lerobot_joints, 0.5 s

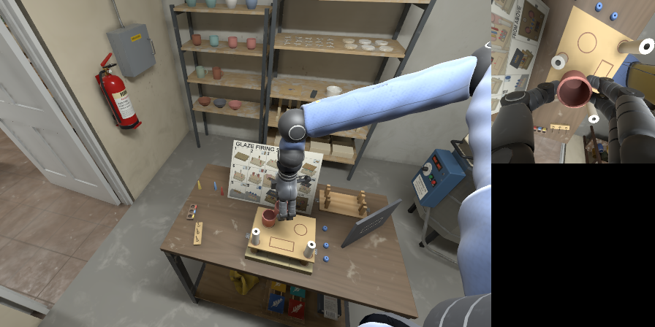R joints 100 51 -120 127 -69 -8 -9, 574 -279 221, 0 -1 -100, -99 13 0, 40, tips 0 -32 176, 15 32 178, -15 31 178. Torso joints 904. Base. Camera 137 -28 905, 71 -18 -68, -25 -97 0
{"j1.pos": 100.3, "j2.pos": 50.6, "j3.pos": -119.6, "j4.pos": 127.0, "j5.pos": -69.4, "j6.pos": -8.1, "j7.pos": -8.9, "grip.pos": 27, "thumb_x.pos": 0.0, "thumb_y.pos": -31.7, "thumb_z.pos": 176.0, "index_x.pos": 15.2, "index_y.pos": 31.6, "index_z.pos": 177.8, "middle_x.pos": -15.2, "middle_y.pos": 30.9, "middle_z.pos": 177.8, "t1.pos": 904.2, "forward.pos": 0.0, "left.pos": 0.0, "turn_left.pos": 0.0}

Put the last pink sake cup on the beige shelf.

{"j1.pos": 97.7, "j2.pos": 59.4, "j3.pos": -123.5, "j4.pos": 127.5, "j5.pos": -67.0, "j6.pos": -13.0, "j7.pos": -19.9, "grip.pos": 17, "thumb_x.pos": 0.0, "thumb_y.pos": -13.0, "thumb_z.pos": 170.2, "index_x.pos": 15.2, "index_y.pos": 15.9, "index_z.pos": 173.8, "middle_x.pos": -15.2, "middle_y.pos": 15.2, "middle_z.pos": 173.8, "t1.pos": 905.0, "forward.pos": 0.0, "left.pos": 0.0, "turn_left.pos": 0.0}
